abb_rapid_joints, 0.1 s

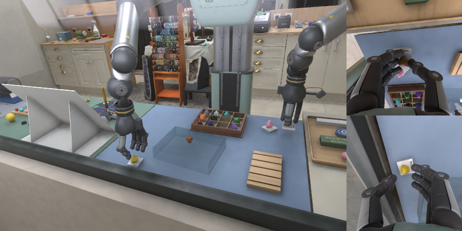R joints 82 9 -126 44 -57 19 -43, 659 -182 862, 0 -1 -100, -100 7 0, 33, tips 0 -26 145, 23 24 146, 0 25 147, -23 24 146. L joints 79 65 -122 126 -55 -27 -46, 309 301 865, 0 -1 -100, 99 -17 0, 18, tips 0 17 144, 23 -10 145, 0 -18 147, -23 -12 145. Torso joints 858. Base. Camera 1168 245 1310, -80 -40 -45, -41 91 -9
T_ROB_R: MoveAbsJ [81.7,9.0,-125.5,43.8,-57.0,18.7,-42.7], vmax, fine, tool0;
T_ROB_R: g_MoveTo 33.3;
T_ROB_R: Set_thumb [0.0,-26.2,145.0];
T_ROB_R: Set_index [23.0,24.2,146.3];
T_ROB_R: Set_middle [0.0,24.8,147.0];
T_ROB_R: Set_ring [-23.0,23.9,146.3];
T_ROB_L: MoveAbsJ [78.6,65.0,-122.4,126.1,-55.0,-27.5,-46.1], vmax, fine, tool0;
T_ROB_L: g_MoveTo 17.7;
T_ROB_L: Set_thumb [0.0,16.9,144.2];
T_ROB_L: Set_index [23.0,-10.0,144.7];
T_ROB_L: Set_middle [0.0,-18.5,147.4];
T_ROB_L: Set_ring [-23.0,-11.5,145.5];
Set_torso [858.1];
Set_base [0.0,0.0,0.0];

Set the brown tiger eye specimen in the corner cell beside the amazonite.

T_ROB_R: MoveAbsJ [81.6,9.0,-125.5,43.7,-57.0,18.7,-42.8], vmax, fine, tool0;
T_ROB_R: g_MoveTo 33.5;
T_ROB_R: Set_thumb [0.0,-26.3,144.9];
T_ROB_R: Set_index [23.0,23.7,146.5];
T_ROB_R: Set_middle [0.0,24.7,147.0];
T_ROB_R: Set_ring [-23.0,23.7,146.2];
T_ROB_L: MoveAbsJ [79.7,63.5,-120.9,129.3,-58.8,-27.4,-35.6], vmax, fine, tool0;
T_ROB_L: g_MoveTo 2.8;
T_ROB_L: Set_thumb [0.0,10.4,142.2];
T_ROB_L: Set_index [23.0,-9.7,144.6];
T_ROB_L: Set_middle [0.0,-8.7,144.2];
T_ROB_L: Set_ring [-23.0,-12.1,145.5];
Set_base [-0.1,0.0,0.0];
